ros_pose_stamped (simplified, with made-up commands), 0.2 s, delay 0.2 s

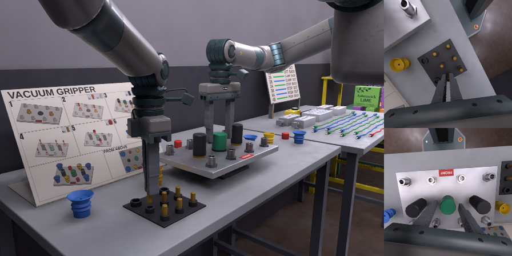R 469 31 106, 0 -1 -100, 20 98 -1, 66. L 395 370 62, 0 0 -100, -93 36 0, 10. Base. Camera -118 797 340, 66 -72 -21, -74 -68 0
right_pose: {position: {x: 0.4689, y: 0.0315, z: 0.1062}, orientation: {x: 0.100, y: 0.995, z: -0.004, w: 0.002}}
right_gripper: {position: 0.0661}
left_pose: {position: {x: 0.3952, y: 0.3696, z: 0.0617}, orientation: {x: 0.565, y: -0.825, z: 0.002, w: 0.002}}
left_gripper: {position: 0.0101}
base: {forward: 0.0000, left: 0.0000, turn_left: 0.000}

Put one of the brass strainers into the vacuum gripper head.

right_pose: {position: {x: 0.4701, y: 0.0064, z: 0.1547}, orientation: {x: -0.003, y: 1.000, z: -0.003, w: 0.000}}
left_pose: {position: {x: 0.4302, y: 0.3239, z: 0.1008}, orientation: {x: 0.666, y: -0.746, z: 0.001, w: 0.003}}
left_gripper: {position: 0.0001}
